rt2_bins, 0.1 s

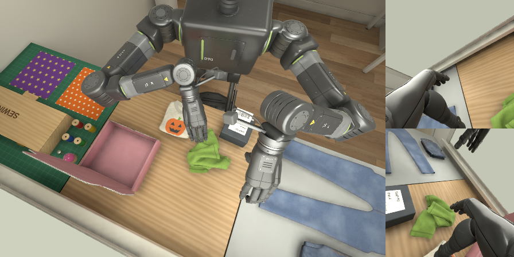R 353 -28 160, -5 6 -100, 92 39 -3, 96, tips 15 -12 123, 21 106 124, 4 106 125, -13 107 122, -28 104 102. L 529 130 273, -1 0 -100, -100 0 1, 96, tips 15 12 123, 21 -106 124, 4 -106 125, -13 -107 122, -28 -104 102. Base. Camera 613 -1 779, -36 -8 -93, -19 98 -1

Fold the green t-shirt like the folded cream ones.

0 127 130 129 125 125 130 0 128 128 128 128 128 128 128 128 128 128 128 128 128 128 128 128 128 128 128 128 128 0 128 128 128 128 128 128 128 128 128 128 128 128 128 128 128 128 128 128
